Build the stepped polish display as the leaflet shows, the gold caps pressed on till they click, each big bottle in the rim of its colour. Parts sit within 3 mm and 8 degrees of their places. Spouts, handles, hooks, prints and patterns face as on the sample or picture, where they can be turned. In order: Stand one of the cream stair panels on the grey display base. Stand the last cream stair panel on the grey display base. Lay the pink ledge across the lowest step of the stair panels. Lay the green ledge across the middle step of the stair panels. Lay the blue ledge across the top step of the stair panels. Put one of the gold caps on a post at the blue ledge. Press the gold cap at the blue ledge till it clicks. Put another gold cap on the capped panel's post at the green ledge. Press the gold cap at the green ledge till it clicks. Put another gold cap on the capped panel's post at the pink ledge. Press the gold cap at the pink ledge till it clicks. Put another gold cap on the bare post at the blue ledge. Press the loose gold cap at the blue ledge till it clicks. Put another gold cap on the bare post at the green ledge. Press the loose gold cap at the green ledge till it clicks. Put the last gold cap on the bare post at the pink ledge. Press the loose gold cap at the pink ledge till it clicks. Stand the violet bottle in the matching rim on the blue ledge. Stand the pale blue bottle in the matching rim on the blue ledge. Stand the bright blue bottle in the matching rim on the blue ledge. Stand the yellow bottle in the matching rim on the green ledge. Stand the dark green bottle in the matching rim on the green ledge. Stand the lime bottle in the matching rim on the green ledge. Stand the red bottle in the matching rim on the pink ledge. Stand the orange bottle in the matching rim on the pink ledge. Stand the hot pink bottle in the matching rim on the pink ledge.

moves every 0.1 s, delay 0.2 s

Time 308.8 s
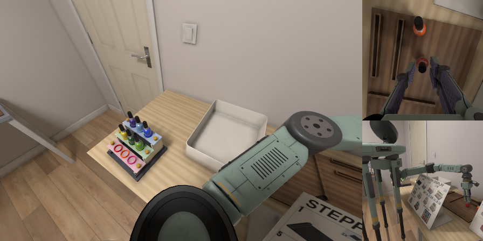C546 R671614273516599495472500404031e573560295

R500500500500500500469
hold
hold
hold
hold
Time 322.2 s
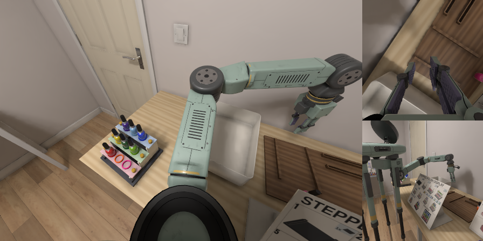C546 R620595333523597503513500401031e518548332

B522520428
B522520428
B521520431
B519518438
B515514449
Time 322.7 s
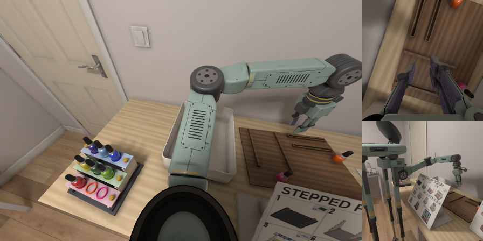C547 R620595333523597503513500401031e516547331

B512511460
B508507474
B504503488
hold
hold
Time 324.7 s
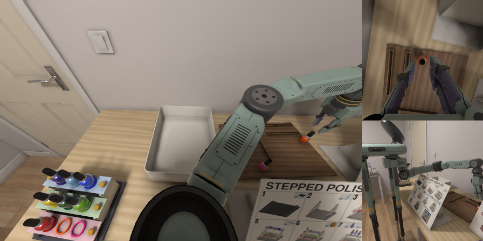C546 R655603338523597504517500401031e553556317

hold
hold
hold
R500506500
R500512500
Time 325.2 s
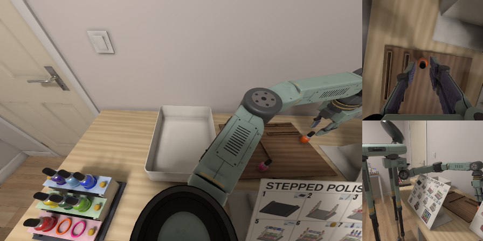C546 R655605338524597504517500401031e553557317

R500519500
R500520500
R499516500
R500510500
hold
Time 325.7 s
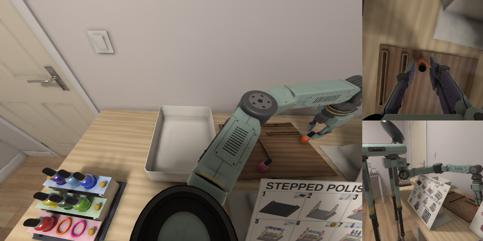C547 R655613338524597504517500401031e552561319

R500501500
R500500500500500500469
hold
hold
hold
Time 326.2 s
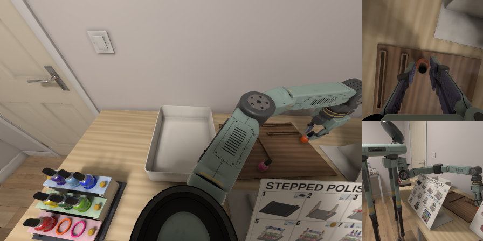C547 R655615338524597504517500401023e552561319

hold
hold
hold
hold
hold
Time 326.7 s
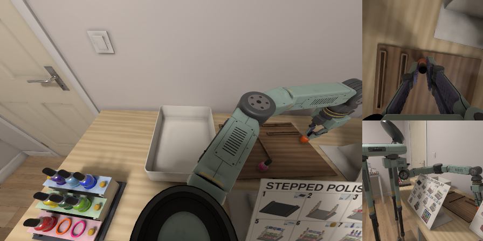C546 R655615338524597504517500401016e552561319

hold
R495495499
R489489498
R477480497500501500500
R465475495500502500500
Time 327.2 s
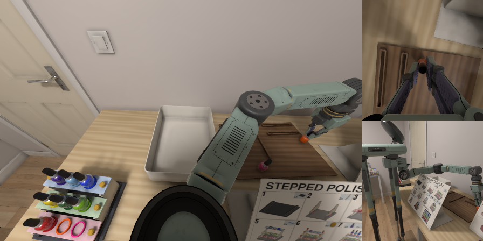C547 R653612337524597504517500401016e549560320

R456471494499504500500
R453469492499505500500
R453468492499506501500
R454469492499506501500
R461474494499504501500
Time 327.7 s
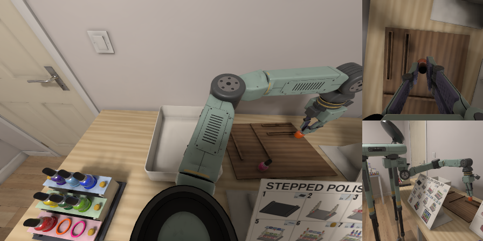C547 R631597334525597503510500401016e526550329

R468478495
R478486496
R487491498
R494496499
hold
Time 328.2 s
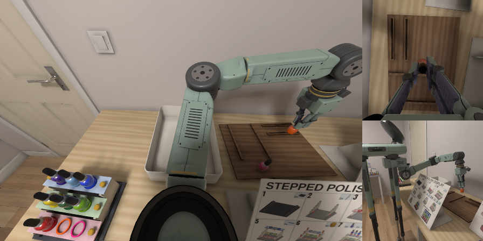C546 R616587332525597502507500400016e512544331

R500500500
hold
B499499501
B493497509
B482491524
B470484541
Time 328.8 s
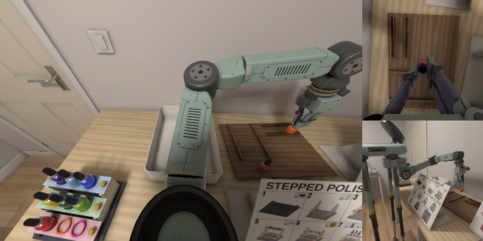C547 R616587332524597501507499400016e513544331

B460479554
B453475563
B450473567
B452474565
B458477558
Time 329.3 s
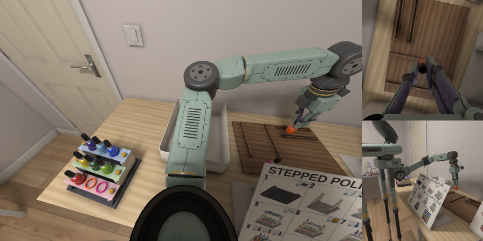C546 R616587332525597501507500400016e514544334

B466481548
B476487533
B488494516
hold
hold
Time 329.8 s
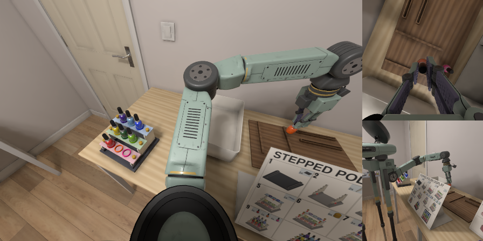C546 R616587332524597501507500400016e512544331

hold
hold
hold
hold
R493499500
R483498499
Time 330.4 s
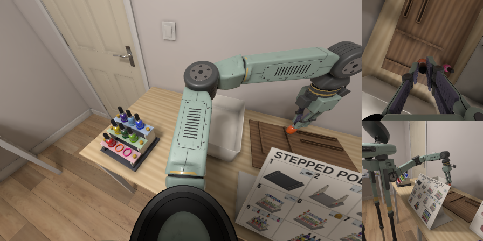C547 R616587332524597501507500400016e512544331

R468496498
R455494497500501500500
R447493496
R443493495499502501500
R443493494499502501500
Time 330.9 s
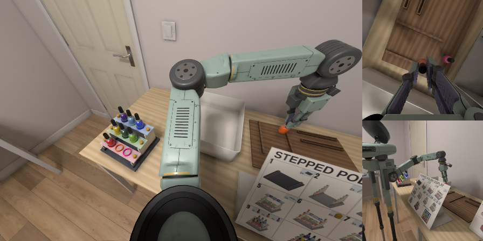C547 R601585331525597502506500400016e494543332

R443494493499502501500
R443494493499502501500
R443493493499503501500
R443493493500503501500
R443493493500503501500
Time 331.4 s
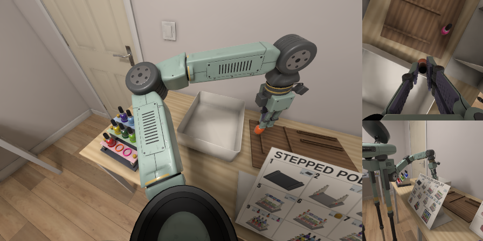C546 R571582328525597501503500400016e466545326

R443493493499503501500e454517479
R443493493
R443494493499502501500
R443493492500503501500
R443493493500503501500e458507459
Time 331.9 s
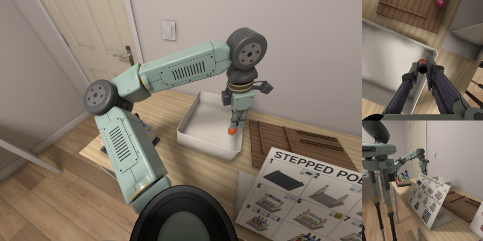C547 R538578323525597499498500400016e440554314

R443493494499503501500e458497449
R442493494499503501500e461495444
R442493494500503501500e466494440
R442493495500503501500e472488435
R442493496499503501500e477486433
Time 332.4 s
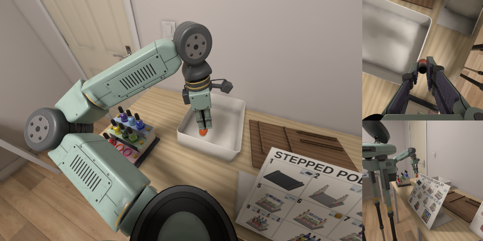C546 R512575320525597499493500400016e420555288

R444494497499503500500e485489440
R443496498e491488442
R443497498500502501500e495491449
R442498499500503501500e499490454
R443501500e501492461
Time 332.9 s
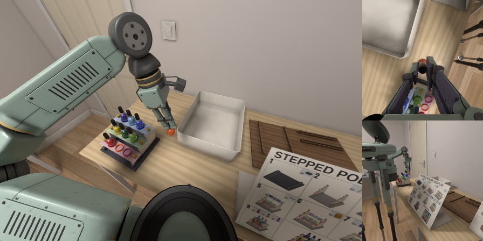C547 R481572319525597497488500401016e412549256

R442503502500502501500e502494469
R444507503500502501500e502496476
R444511504500502501500e502498481
R447517505e502498485
R449523506500501501500e502498489
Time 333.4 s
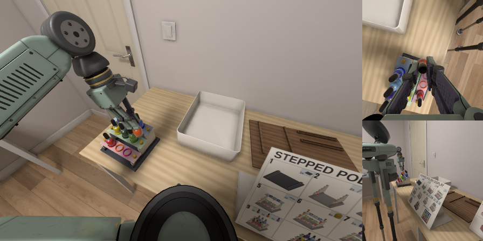C546 R451574319525597496484500401016e413547240

R456531506e498509495
R466538506e494520499
R477540505e494521498
R488535504501501501500e497511498
R496526502e501499496
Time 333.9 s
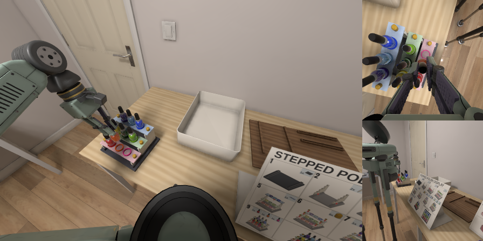C547 R429589322525597495483499401016e411553237

R499516501500500501500e502494497
R500507500e501497498
Re500499500
hold
hold
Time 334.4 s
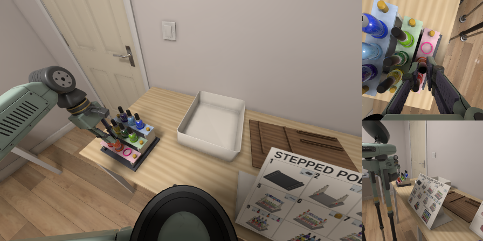C547 R427599322524597495482500402016e411552236

R499503501500500499500
R499506501
R499508501
R500507500501500500500
R500507500
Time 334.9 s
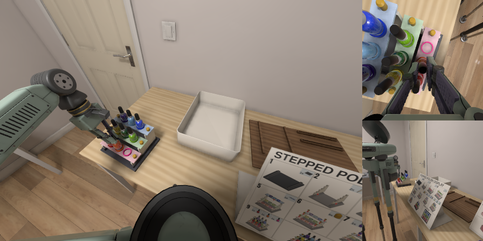C547 R426601322525597495482500402016e411554236

R500505500
R500503500
R500501500
hold
hold
R500501500500500500511
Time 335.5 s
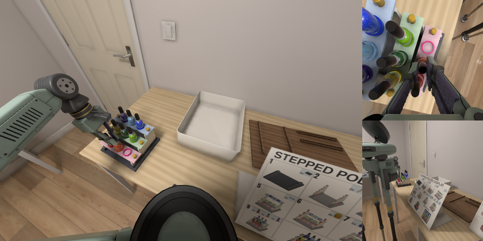C546 R426603323525597496482501402016e411555235

hold
hold
hold
R500496500
R500489501
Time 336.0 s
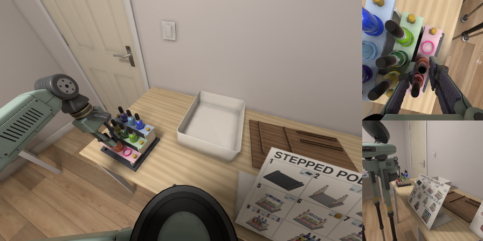C546 R426603322525597496482501402027e411555235

R500478501
R501468500
R506465499
R516469498
R529478498e506483499
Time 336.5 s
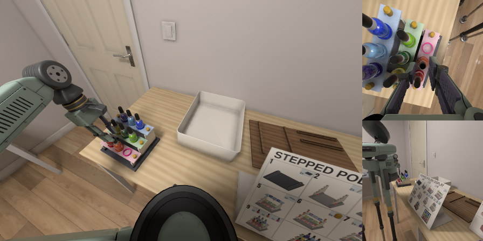C546 R427591323525597496482501402027e412550236

R543488496500500501500e506484498
R551496495500501501504e505487499
R554500495500501501500
R556503495500501501500
R557504495501500501500e498502514
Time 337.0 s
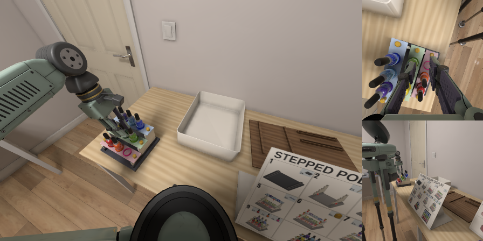C546 R449585320523597496481500402031e415542236

R556504495501500501500e498502520
R554504496500501501500e497503527
R556504496500501502500e498501533
R556504495501501502500e500502540
R555504495501501502500e502502545
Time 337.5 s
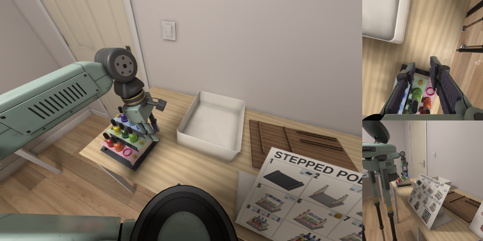C546 R479587318518598497480500402031e415541248

R556504495500501501500e506503553
R555504496500501501500e511503558
R556503496501501502500e518500562
R556503495501501502500e524502565
R555504495500501502500e531505568
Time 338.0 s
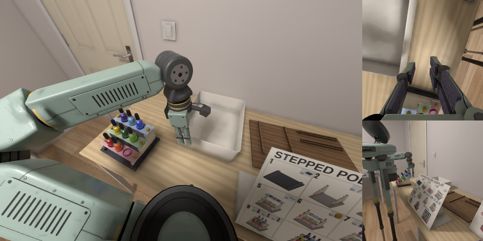C547 R508589315513599497479500402031e420541276

R555504496500501501500e539506567
R555504496501501501500e545501560
R556503495501501502500e553502558
R556503495501501502500e558504553
R555504496501501502500e560504545
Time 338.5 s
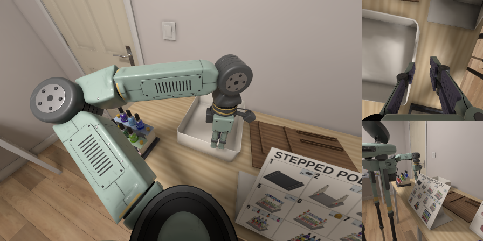C546 R537591312509600498477500403031e442542310

R555504496501501502500e563504539
R555503495e563505531
R556503495501501501500e563499522
R554504496501501502500e562495514
R554503496e562507514
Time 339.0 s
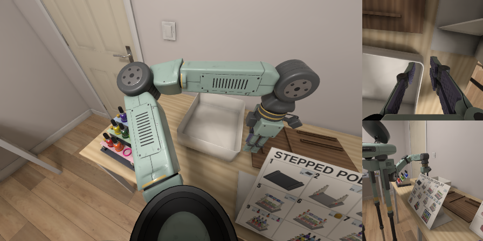C547 R566593310504600499475500403031e476543329

R555503496501500501500e562510510
R554504496501501501500
R554506496501501501500
R552510496
R545516498
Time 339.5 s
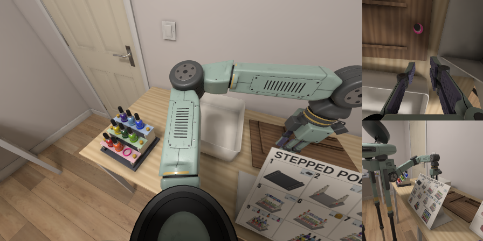C546 R595595307500600500474500403031e508544332

R533521499
R519521500
R508517501
R501510502
R499504501500500500500
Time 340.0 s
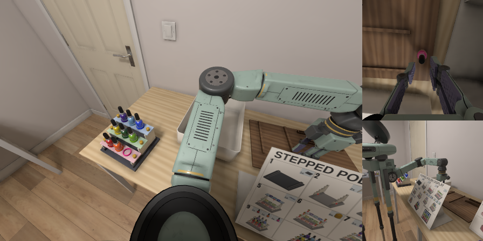C546 R610604305500600500474500403031e523548330

hold
hold
hold
R500506501
R500513501
R500518500
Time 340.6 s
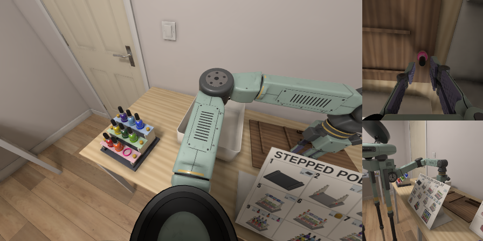C546 R610605306500600500474500403031e523549330

R500519500
R500516500
R500510500
R500504500
hold
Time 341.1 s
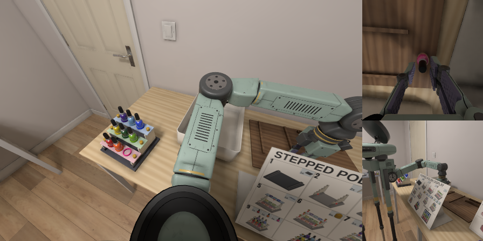C547 R610614306500600500474500403031e523553331

hold
R500500500500500500469
hold
hold
hold
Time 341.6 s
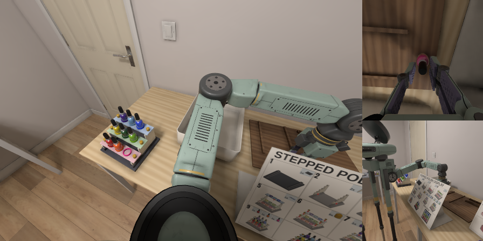C546 R610614306500600500474500403019e523553331

hold
hold
hold
hold
hold
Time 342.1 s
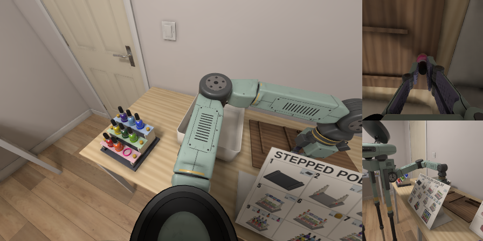C546 R610614306500600500474500403015e523553331

hold
R500493500
R498483500
R491469501
R482460501
R470460502
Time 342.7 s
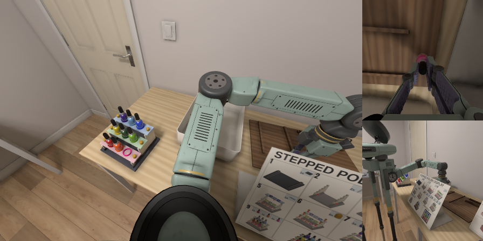C546 R607605306500600500474500403015e521550331

R459465503
R451473503
R447479503
R446486503e449500501
R444490504
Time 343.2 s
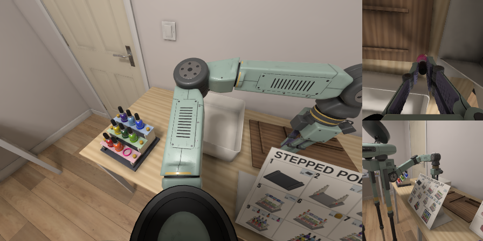C546 R587591307501600500474501403015e500542331

R443493504
R443496504
R443498504
R442499503
R443500503e443508477
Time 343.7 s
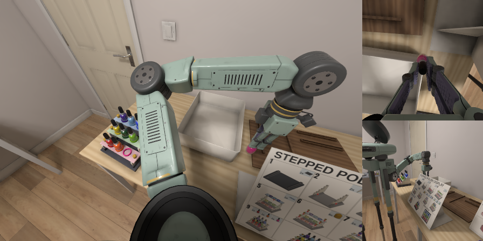C546 R557587309501600500474501403015e470545328

R443500504e440504469
R443500504e439500460
R442500504e442500453
R443501504e447499447
R442500504e450499441
